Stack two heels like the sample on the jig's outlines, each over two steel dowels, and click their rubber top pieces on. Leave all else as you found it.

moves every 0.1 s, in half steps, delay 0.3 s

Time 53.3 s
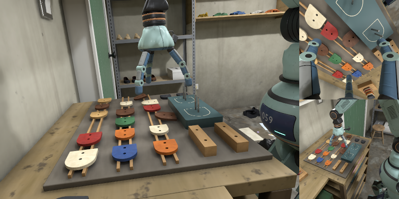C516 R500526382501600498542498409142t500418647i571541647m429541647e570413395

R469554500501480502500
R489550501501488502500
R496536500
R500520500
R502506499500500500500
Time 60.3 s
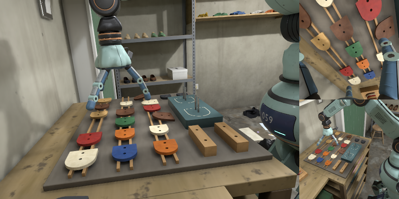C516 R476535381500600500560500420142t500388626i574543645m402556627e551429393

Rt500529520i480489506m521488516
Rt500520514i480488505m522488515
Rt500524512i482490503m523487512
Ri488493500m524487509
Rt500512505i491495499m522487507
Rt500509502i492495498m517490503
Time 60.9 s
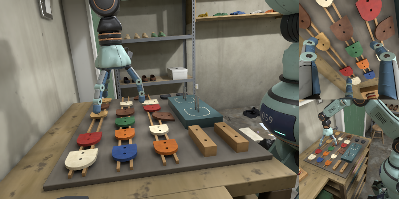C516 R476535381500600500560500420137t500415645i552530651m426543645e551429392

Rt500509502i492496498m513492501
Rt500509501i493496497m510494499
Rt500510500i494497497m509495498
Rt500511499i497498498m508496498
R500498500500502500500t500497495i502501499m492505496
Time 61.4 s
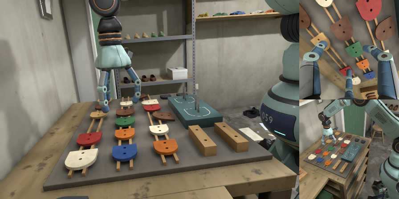C516 R476535381500600500560500420095t500433651i539523648m452527651e551429392

R500494504500516500500t500505496m500500497
R499488507500534500500t500509497m503498498
R501488511500550500500t500515499m508495499
R502492513500562500500t500512499m504497500
R502496513500566500500t500503500i495497500m505497500
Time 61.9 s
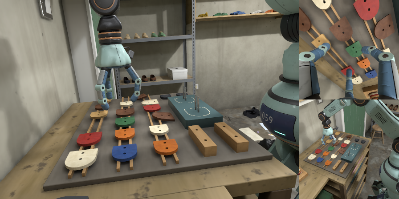C516 R476534381500600500553500415088t500441647i538522646m454526647e551429393

R499496512500568500500t500513497i481489495m520488495
R500496513500568500500t500505499i494496499m507496499
R502498513500566500500t500501500i505503500m497502500
R502498513500566500500i512507502
R500498513500568500500t500496501
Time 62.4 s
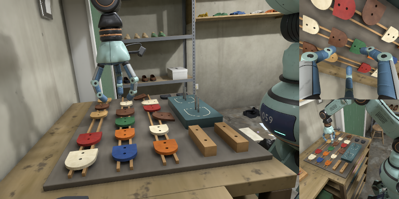C516 R476532385500600500490500401053t500460645i527516644m472516644e552428395

R500500513500568500500
R502500513500568500500
R502500513500568500500
R500500513500568500500
R500500513500568500500
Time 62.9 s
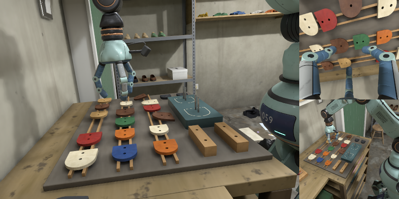C516 R476532388500600500432500427073t500456646i539522646m462522646e553427396

R500500513500566500500
R500500513500566500500
R500500513500566500500
R502500513500568500500
R502500514500566500500
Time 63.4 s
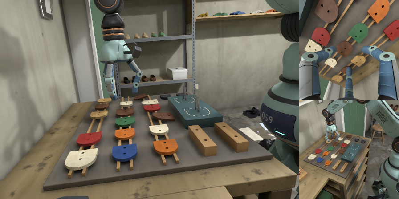C516 R476532392500600500402500482073t500456646i539522646m462522646e553427398

R502500517500554500500
R500500518500540500500
R499500512500522500500
hold
hold
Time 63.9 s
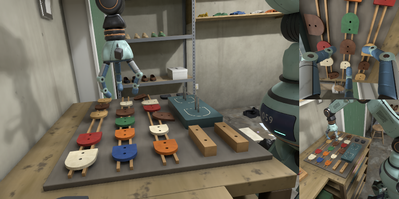C516 R477532396500600500405500533073t500456646i539522646m462522646e553427399

R501512497500496500500t500501500i499500500m501500500
R504526498500490500500t500506499i493496499m507496499
R505540497500484500500t500501500i499500500m501500500
R507550497500480500500t500508499i491494499m509494499
R503552496500484500500t500498501i502501501m497501501
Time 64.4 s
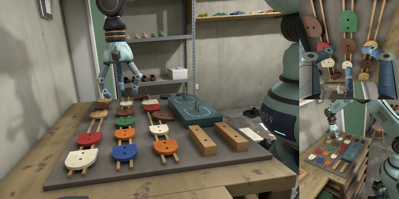C516 R477535397500600500407500536070t500457646i538522646m463521646e552428399

R502548499500490500500
R500536500m495503501
R502522499
R500510500
hold
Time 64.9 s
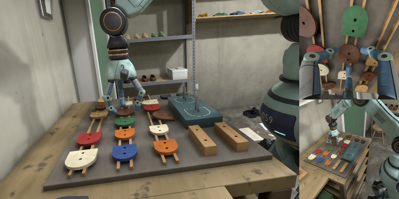C516 R478547396500600500403500524068t500458647i536521646m464521647e548433399

R500504500500500500500
hold
Rm499501501
R500502500
R500496500
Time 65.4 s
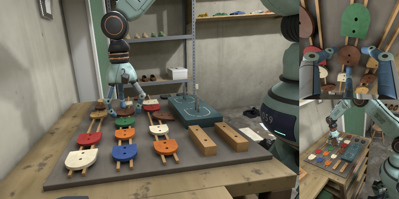C516 R478548396499600501403499524069t500457647i537521647m463521646e548433399

R500486500
R500468500
R500454500
R500450500
R500454500
R500466500
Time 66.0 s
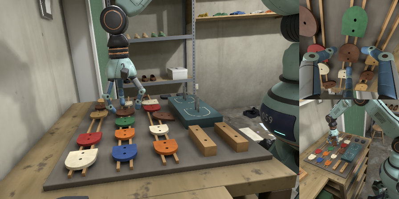C516 R478542396500600500403500524070t500457647i537521647m462522647e550430399

R500476500
R500488500
hold
hold
hold
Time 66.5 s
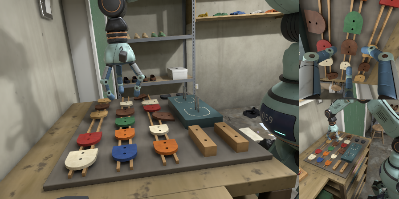C516 R478534396500600500403500524070t500457647i537521647m462522647e553426399

R500500500500522500500t500496500i503502500m497502500
R500498500500546500500
R500496500500558500500
R500494500500560500500
R500496500500558500500
R502496499500552500500
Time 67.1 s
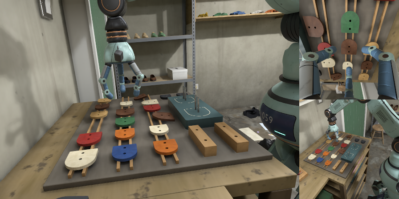C516 R478533396500600500411500545075t500454647i539523647m460523647e553426399

R502498499500530500500
R500498500500510500500
hold
hold
R501514502t500501500i499499500m501499500
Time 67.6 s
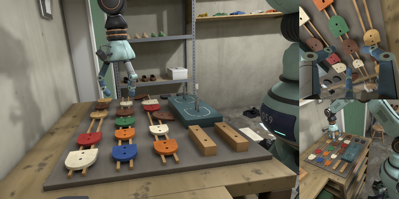C516 R478532396500600500437500578077t500454647i540523647m460523647e554426399

R501528502t500506499i493496499m508496499
R501540502t500501500i499499500m501499500
R502548504500498500500t500509498i490494498m510494498
R504550503t500499500i502501500m498501500
R501548502
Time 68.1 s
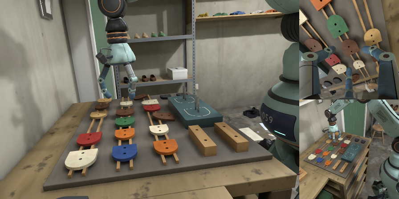C516 R478536396500600500437500578070t500456647i537521646m463522647e552428399

R500536500i505503501
R500522500
R500510500
hold
hold
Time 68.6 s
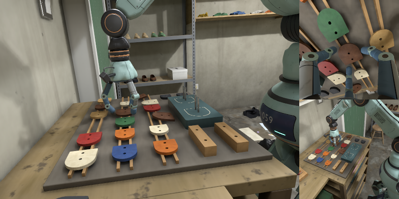C516 R479548397500600500437500577071t500456646i537522646m463522646e548433399

Rt500506500i495497500m505497500
Rt500512500i490494500m510494500
Rt500512500i490494500m510494500
Rt500505500i497498500m507496500
Rt500505498i493495498m507496498
Rt500511496i485491495m514491495
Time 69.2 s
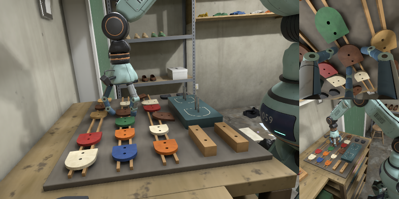C516 R479549397500600500437500577061t500462647i534520647m466519647e548433399

Rt500516495i479487492m520488492
Rt500516495m519489493
Ri481488493
hold
hold
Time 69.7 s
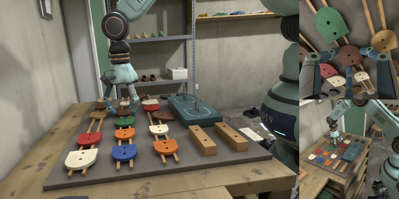C516 R479549397500600500437500577058t500463646i532519646m468519646e548433399

R500490500
R500476500
R503456501
R510438502i482487493
R531428505
R554432510
R574448515
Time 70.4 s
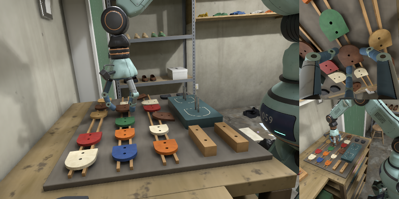C516 R479542397500600500437500577058t500463646i532519646m468519646e552428399

R589466519
R596484520
R600494518
R600498518
R598500519
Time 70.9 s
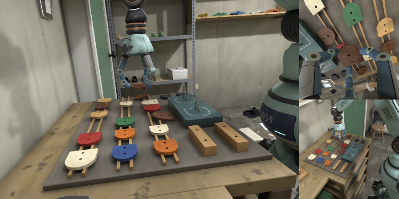C516 R497527401499600500437499577058t500463646i532519646m468519646e570412401

R591504518
R579506515i482486493m517488493
R552512511
R525516506
R507512501
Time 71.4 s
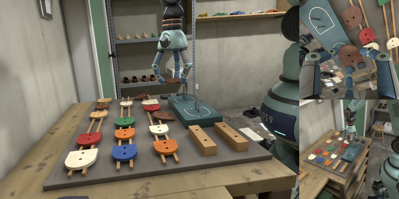C516 R524528406499600500437500577058t500463646i532519646m468519646e587403402

hold
R500500500
hold
hold
R498504501498498501500
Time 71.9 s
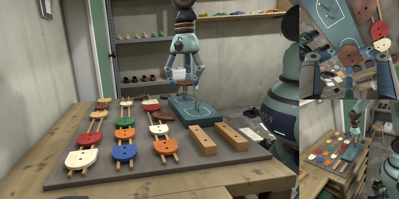C516 R529530407500600500437500577058t500462646i533518646m469518646e588403402

R499508503496496500500
R501510502
R500512500
R500512500
R500510500
R500510500
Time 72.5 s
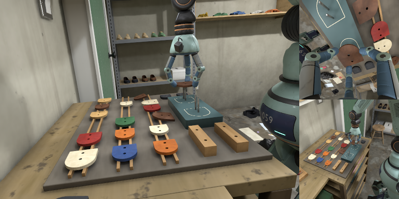C516 R529532407500600498435501576058t500462646i533518646m469518646e586404403

R500512500i483487493m516489494
R500512500
R500512500
R500514500
R500514500
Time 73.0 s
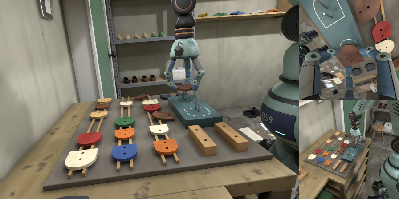C516 R529535407500600498435501576058t500462646i533518646m469518646e584405403

R500514500
R500512500
R500512500
R500514500
R500514500
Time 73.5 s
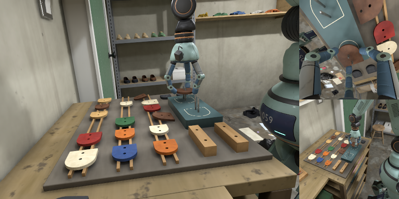C516 R529538408500600498435501576058t500462646i533518646m468518646e581406403

R500514500
R502512499
R502512499
R500514500
R500514500i484486494
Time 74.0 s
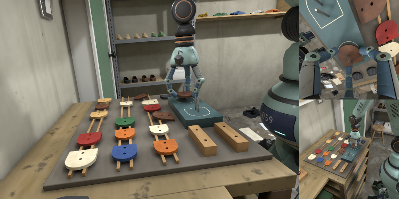C516 R529541408500600498435501576058t500462646i533518646m468518646e579407403

hold
hold
Rm515488495
hold
Rt500513496i487490496m512491496
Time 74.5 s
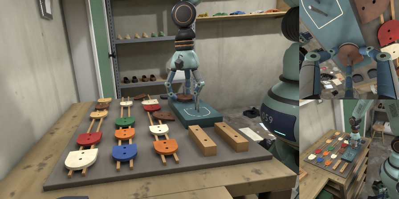C516 R529543408500600498435501576058t500462646i533517646m468518646e577408403

Rt500504499i496497499m504497499
Rt500499500i501500500m499501500
Rt500497500i503501500m498502500
Rt500495500i504502500m496503500
Rt500493500i507504500m493505500
Rt500495500
Ri503503500
Ri501502501m497502501
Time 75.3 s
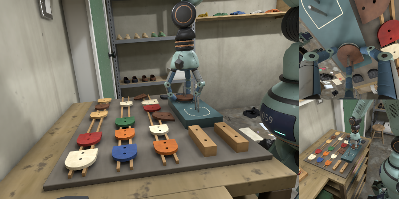C516 R529543407500600498435501576066t500457646i536519646m465520646e577408403

Rm499500501
R500498500
R500490500
R500478500
R501456502
R500440500499500503500
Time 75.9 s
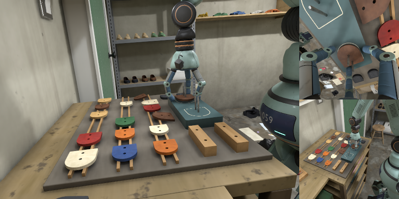C516 R529543407500600498435501576077t500454646i541523647m460523647e578408403

R496438491500502504500
R487448482501502506500
R468466462501504506500
R452484441499504507500
R442496430500504509500
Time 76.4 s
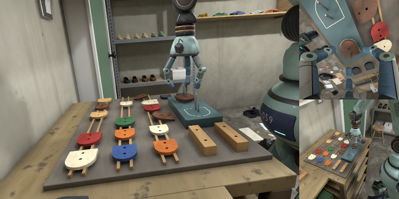C516 R528529406497600498436500577077t500454646i541523647m460523647e590402402

R444504429500506509500
R450518438498504510500
R459530451497502508500
R475532472498502505500
R490526489
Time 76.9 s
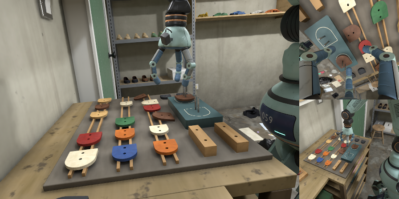C516 R516526391491600499439495579077t500454646i541523647m460523647e585404399

R499514498
hold
hold
R500510500t500504501i496498500m504498500
R498524501499500498500t500510499i487493498m513493498
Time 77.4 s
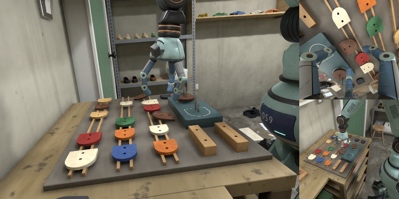C516 R510533384487599498441494580077t500454646i541523647m460523647e578408396

R496538500500500496500t500504500i496498500m503498500
R496548500500500496500t500513497i484491496m516491496
R496548500t500497501i504502501m496502501
R496544500
R497532499
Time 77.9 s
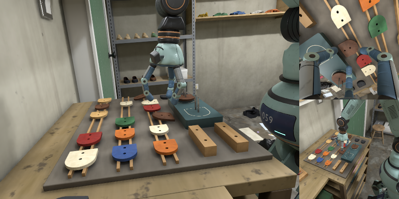C516 R509539384489599498441495580061t500460646i533519646m467519646e572412395

R499520498t500497500
R500508500
hold
R500500500
hold
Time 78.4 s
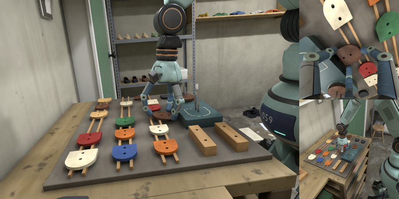C516 R509548384490599498441495580068t500458647i536521647m464521647e566415394

Rt500506500i494497500m506497500
Rt500512500i489494500m511494500
Rt500512500m511494500
Rt500502499i496497498m504498498
Rt500502498i492495496m506496497
Rt500503498i491495496m507495497
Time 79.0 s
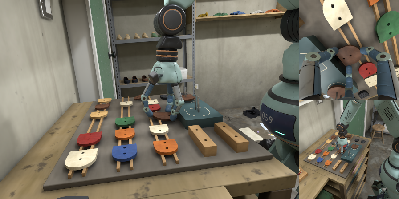C516 R509548384489599498441495580058t500464647i533520648m468518648e566415394

Rt500510498i486492496m512492497
Rt500511498i486492497m514492497
Rt500512498i484491496m515491496
R500502500t500512497i483490495m516491495
R500494500t500513496i482490494m517490494
R502482499500498500500t500514496i481489494m518489494
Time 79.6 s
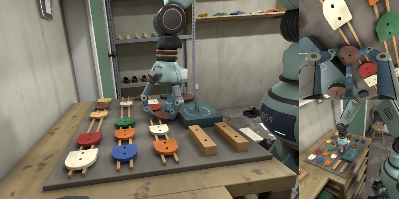C516 R509548384490599498441495580057t500464646i532519647m469518647e566415394

R502462499502488499500t500515496i482490494m518488493
R502446499504474498500t500516496i483489494m518487493
R502446499507458497500t500517495i482488493m520487492
R502448499510442497500
R505450497510436497500
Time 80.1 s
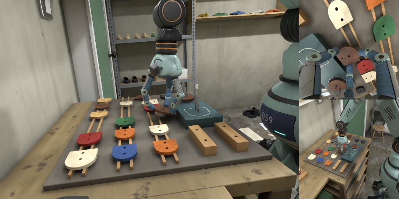C516 R509540384490600498433495574053t500463647i528518646m471519647e571412395

R512456497511436495500
R521464492510438493500
R530474488510438493500
R540488485508436494500
R544496485507436492500
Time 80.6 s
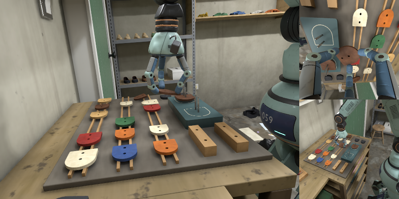C516 R512528383493600503403493525053t500463647i528517646m471518647e580407395

R544500485506438490500
R546502485506438490500
R548504484506438490500
R548506484506446490500
R534512488504466494500
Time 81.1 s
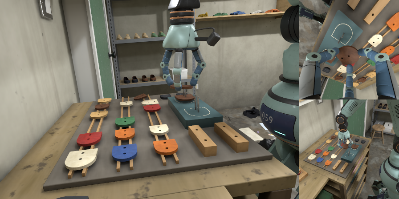C516 R524526379497600507407500464053t500463647i528517646m471518647e586404394

R521516492501486497500
R508512498
R502504499
R500500500500500500500
hold
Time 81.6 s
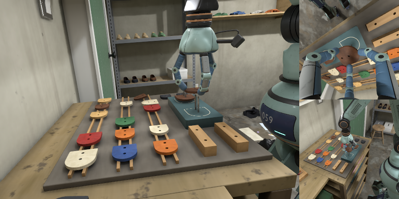C516 R532529377499599510420505440053t500463647i528517646m471518647e589403393

hold
R500502496503498501500
R501506493508496503500
R503508492509496505500
R501508493508496503500
R501508497
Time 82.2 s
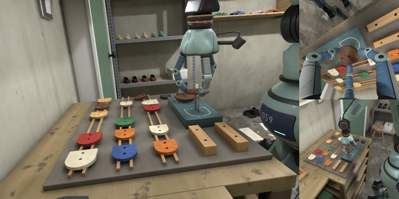C516 R532529376498599512421506439053t500463647i528517646m471518647e588404393

R500510500
R500510500
R500510500
R500510500
R500512500
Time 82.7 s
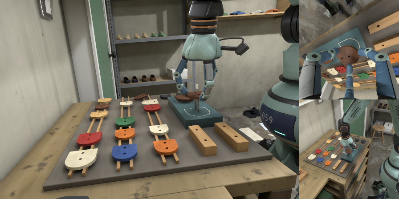C516 R532532375496599516422507438053t500463647i528517646m471518647e586405391

R500514500
R501514502
R500512500
R500512500
R500514500
